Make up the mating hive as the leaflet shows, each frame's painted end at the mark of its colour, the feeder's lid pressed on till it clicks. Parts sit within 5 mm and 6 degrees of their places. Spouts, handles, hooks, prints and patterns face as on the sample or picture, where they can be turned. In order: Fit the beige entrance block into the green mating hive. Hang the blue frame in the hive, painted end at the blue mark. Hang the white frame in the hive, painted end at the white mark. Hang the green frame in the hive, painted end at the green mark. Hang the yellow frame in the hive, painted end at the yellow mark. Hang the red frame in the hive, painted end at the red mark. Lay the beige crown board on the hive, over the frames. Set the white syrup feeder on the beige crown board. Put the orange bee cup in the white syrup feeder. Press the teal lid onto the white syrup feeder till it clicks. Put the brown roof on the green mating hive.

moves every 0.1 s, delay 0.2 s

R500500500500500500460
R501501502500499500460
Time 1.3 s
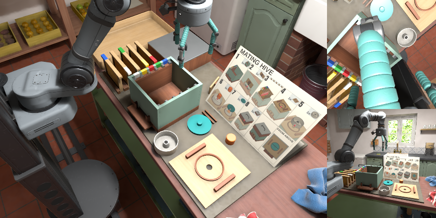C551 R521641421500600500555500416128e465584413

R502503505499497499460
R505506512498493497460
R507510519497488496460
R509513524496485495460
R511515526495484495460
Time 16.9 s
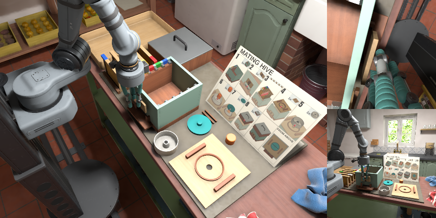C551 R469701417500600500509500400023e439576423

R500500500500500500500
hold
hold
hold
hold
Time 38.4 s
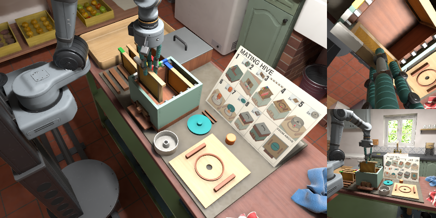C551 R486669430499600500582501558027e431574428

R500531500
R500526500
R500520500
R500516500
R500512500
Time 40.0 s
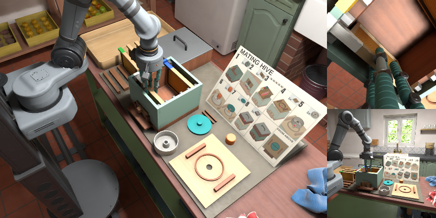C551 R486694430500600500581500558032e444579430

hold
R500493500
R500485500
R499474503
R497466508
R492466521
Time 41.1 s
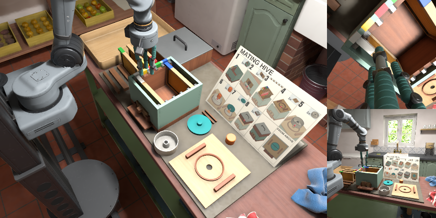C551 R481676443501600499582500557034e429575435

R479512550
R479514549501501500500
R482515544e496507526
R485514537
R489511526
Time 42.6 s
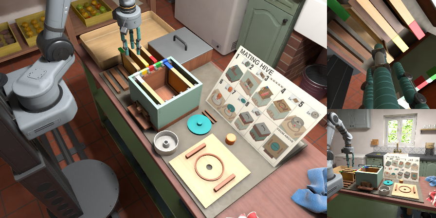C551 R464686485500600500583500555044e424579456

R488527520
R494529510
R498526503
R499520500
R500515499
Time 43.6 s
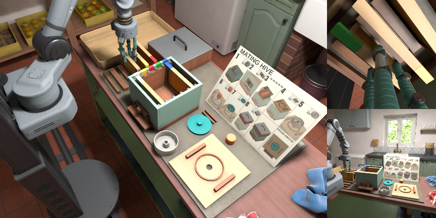C551 R459705494500600500584500555035e429587468

hold
hold
hold
hold
R500496500
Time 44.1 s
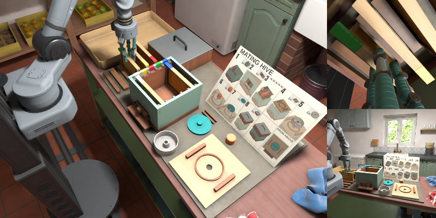C551 R459705494500600500584500555028e429587469

R500489500
R500478500
R501468500
R502459499
R503453498
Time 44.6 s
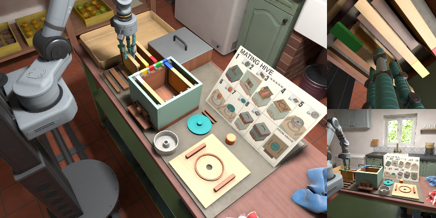C551 R459698494500600500584500555027e427585466

R506450495500499500500
R508450492
R512452489
R517454486e500495486
R523459481500499501500e506497488
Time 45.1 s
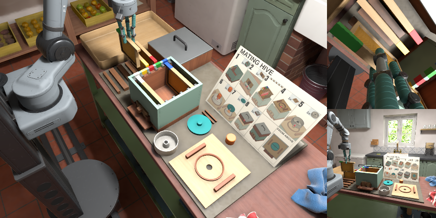C551 R461673491500600500583500556027e420578456

R527464476e512499487
R532472472499499500500
R536479468
R538487466500499500500
R539493466
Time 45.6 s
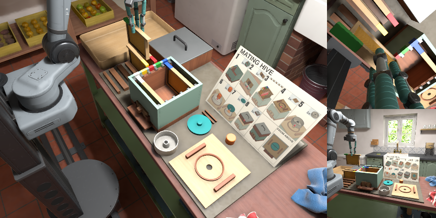C551 R475653479500600500582500557027e424576448

R539499465
R539504465
R538507466
R537510467
R533512470
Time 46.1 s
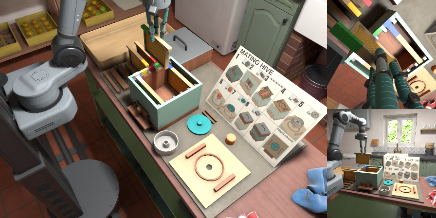C551 R495652460499600500582500557027e439578441

R528513475
R518511483
R510509491
R503505497
hold
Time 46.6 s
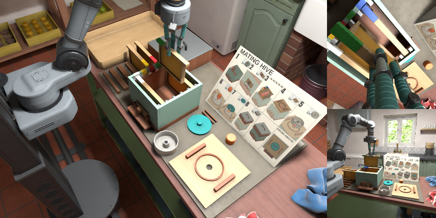C551 R509658447500600500582500558027e452582435

R500499500
R500499500500499500500
hold
hold
R500508500
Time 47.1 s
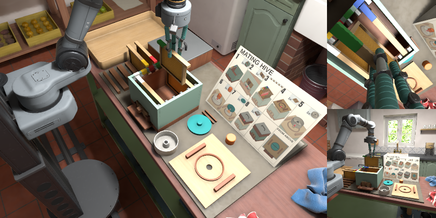C551 R510659447500600500581500558027e452582434

R500519500
R500533500
R500542500
R500543500
R500539500e507510508
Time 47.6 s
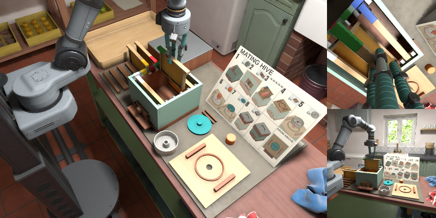C551 R510669447500600500581500558027e453583435

R499532500
R498526500
R500519500
R500516500
R500513500
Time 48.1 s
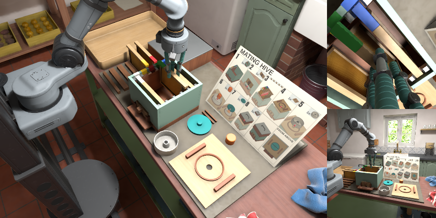C551 R510688447500600500581500558027e457587438

R500511500
R500507500
R500505500
hold
hold
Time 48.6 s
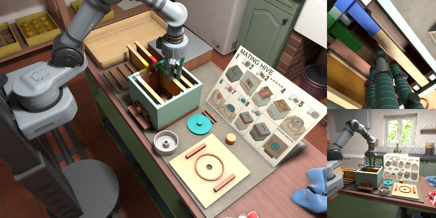C551 R510694447500600500581500558027e460590439

hold
R500501500500501500510
R500501500500501500506
R500501500500500500500
R500500500
hold
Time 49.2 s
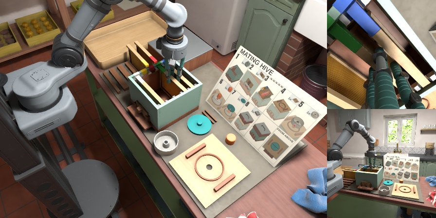C551 R510694447500600500582500557034e460590439

hold
R500493500
R500485500
R498474502
R495466506
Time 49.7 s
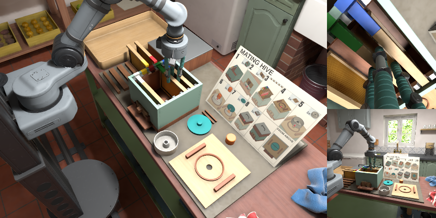C551 R510692447500600500582500558034e460589439

R487467516
R478473528
R470483537
R467493540500501500510
R466502541500502501500
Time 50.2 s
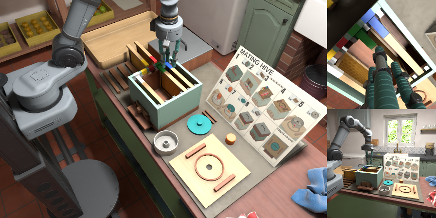C551 R503677455501600500582499558033e450584440

R466508541
R467512541500501500500
R467514540500501500500
R470514536
R475513530
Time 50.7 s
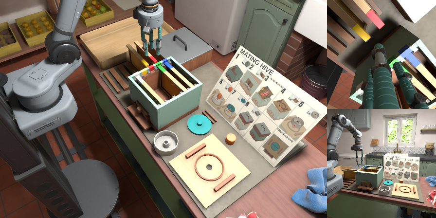C551 R485680477500600500583500556043e438582451

R483510521
R489507513
R495503505
hold
hold
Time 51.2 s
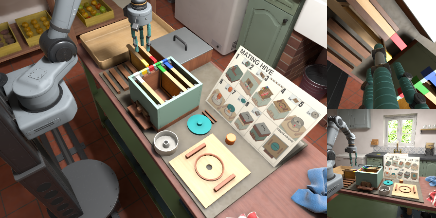C551 R475685490500600500583500555043e433583459

hold
hold
R496502507
R492505514
R486513522e493508517
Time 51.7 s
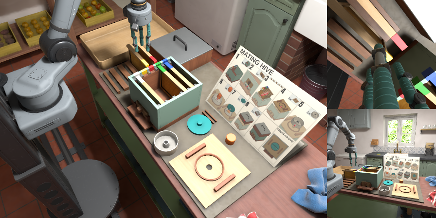C551 R475685490500600500583500555044e433583460

R484521525500501500500
R487527519
R494529510
R499526503
R500520501
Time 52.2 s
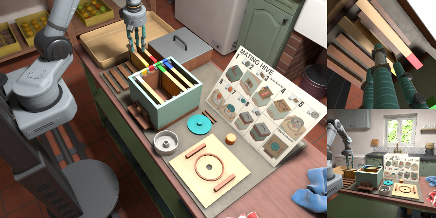C551 R469695500500600499584500555043e432588468

R499515500
R499511499500500500460
R500507499500500500460
R501504500500500500460
R501502500500500499461
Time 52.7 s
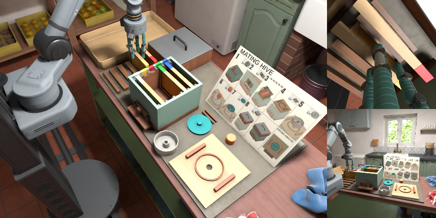C551 R468704500500600499584501555042e435592472

hold
R500500500
hold
hold
hold
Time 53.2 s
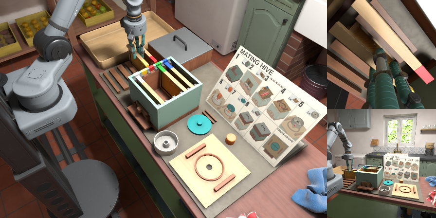C551 R469705501501600500584500555028e435592472

R500495500
R500488500
R500477500
R500468498
R502458494
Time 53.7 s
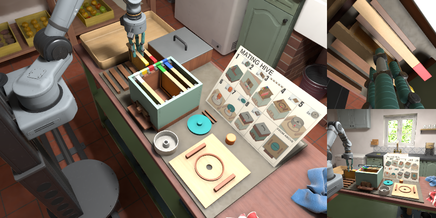C551 R469702501501600499584500555027e434591471

R505453489500501501500
R507452483500508501500
R508456479500517501500
R508462479500528500500
R508468479499537500500
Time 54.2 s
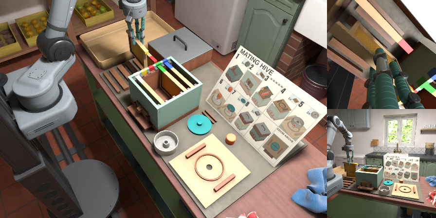C551 R471678495500600500588500548027e429583462

R508474479499541500500
R508478480499542501500
R508480479500542501500
R508480478500542500500e496498492
R509482476499542500500
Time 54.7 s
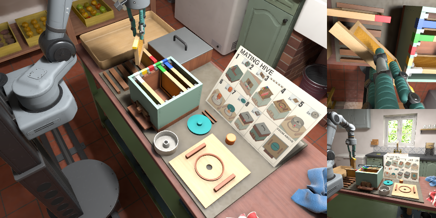C551 R475663484500600500598500480027e426579453

R508484475499541500500
R510487474499541500500
R511488473500542500500
R510490473500542500500
R510492472499542500500
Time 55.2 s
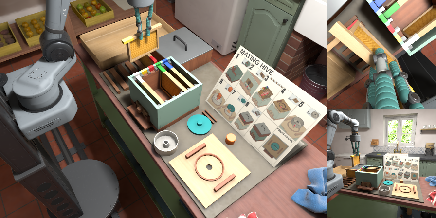C551 R479654470500600500556500417027e425577448

R510495472499541500500
R511497472500542500500
R511499471500542500500
R511501470499542500500
R511505470499541500500
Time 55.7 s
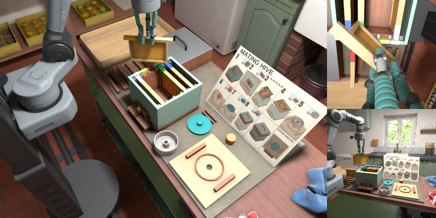C551 R485651455500600501480501402027e427577443

R512508469499539500500
R511511468500532500500
R511513470500523499500
R508513478499513499500
R504510488499505500500
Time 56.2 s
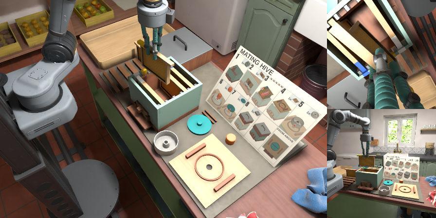C551 R490655439499600501423500436027e432578438

R501506497
hold
hold
hold
R500508500
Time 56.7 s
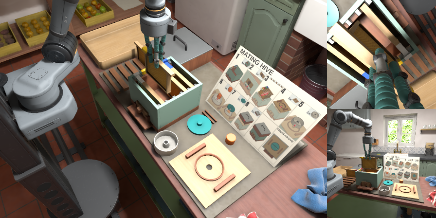C551 R492659434500600500418500442027e434579436

R499518500
R499532500500500499500e502508504
R499543501
R499544501
R500539500
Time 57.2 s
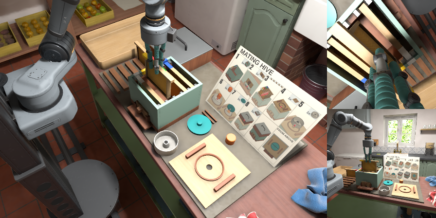C551 R492669434500600500418500442027e435580437

R501532500
R500526500
R499520501
R499516500
R500513499
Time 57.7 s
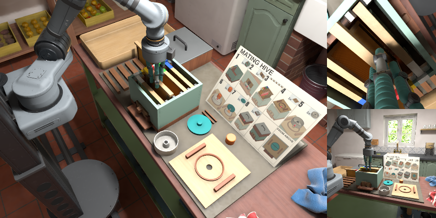C551 R492687434500600500418500442027e440586437

R500511500
R500508500
R500505500
hold
hold
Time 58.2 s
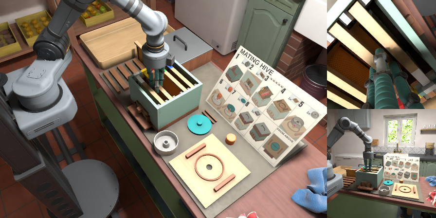C551 R492694434500600500418500442027e442588437

hold
R500501500499500500510
R500501500500500500506
hold
hold
hold
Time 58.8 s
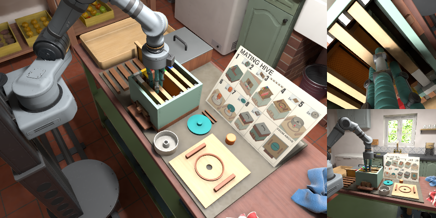C551 R492694434500600501418500442032e442588437

hold
R500493500
R500485501
R500473504
R499465509
R497466523
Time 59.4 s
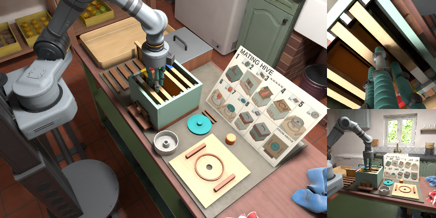C551 R492691434500600501418501442033e441587437

R495473538
R493484549499501501500
R492494554499501501510
R493502556500501500500
R493508555
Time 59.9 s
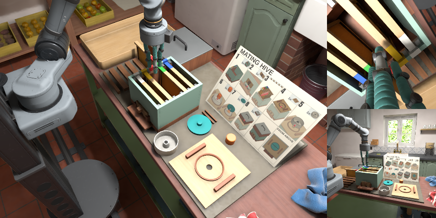C551 R490676449500600500418500443033e435583443

R492513554501501500500
R493515553
R494515548
R495514541500501499500
R496510529
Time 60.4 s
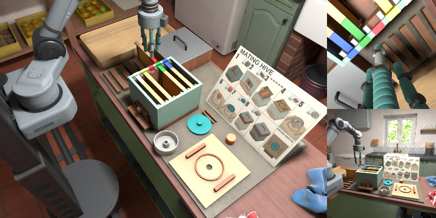C551 R486680478500600500417499444044e435588457

R498506517
R500503507
hold
hold
hold
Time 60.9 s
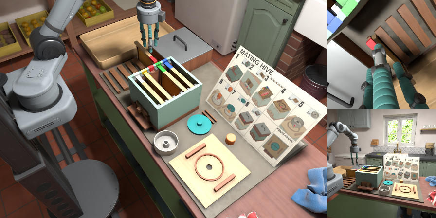C551 R485685492500600499417500445043e436593465

R496501506
R490503514
R483510525
R480518531e490513519
R484526526
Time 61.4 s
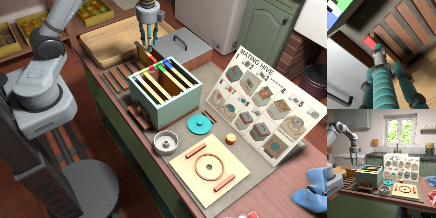C551 R483686495500600500416500445043e435593467

R490530516501500500500
R496527506
R499522501
R500517500
R500513500500500500460
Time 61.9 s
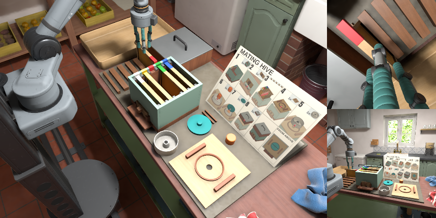C551 R476699506500600500417500445044e433600474

R500508500500500500460
R500504500500500500460
R500502500500500499462
hold
R500500500500500500500
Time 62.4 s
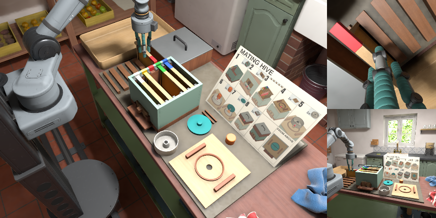C551 R476705506500600500416500445030e435603476

hold
hold
hold
R500495499
R500489499
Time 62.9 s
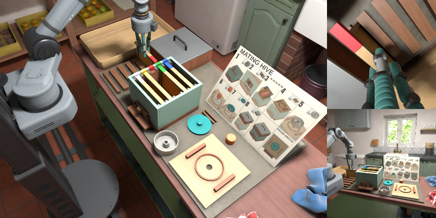C551 R476705506500600500417500445028e434603476

R501478499500499500500
R501468499500497500500
R503459494500488500500
R505456487500477500500
R507460482500467501500
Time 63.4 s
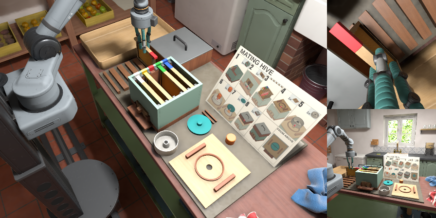C551 R476696505501600500418501443027e433598474

R508466480500461501500
R509471480500458501500
R509473480500457501500
R509475479499457500500
R509475478499458500500
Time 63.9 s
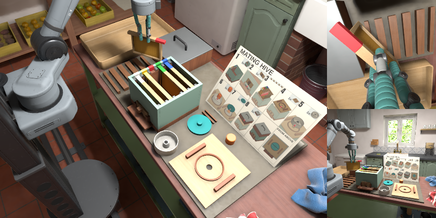C551 R480676497501600501464501407027e432588465

R509476478500458501500
R510477477500458501500e504493485
R511479475500458501500e504494485
R511481474500457500500
R511483473500457500500
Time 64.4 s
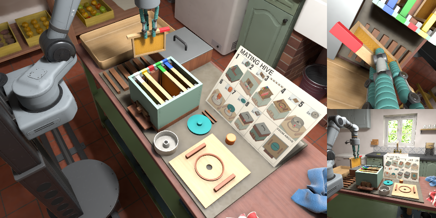C551 R485663485500600501541501409027e434582456

R512485471500457500500
R512488470500458500500
R513491469500458500500
R513494469499457501500
R513497468499457501500
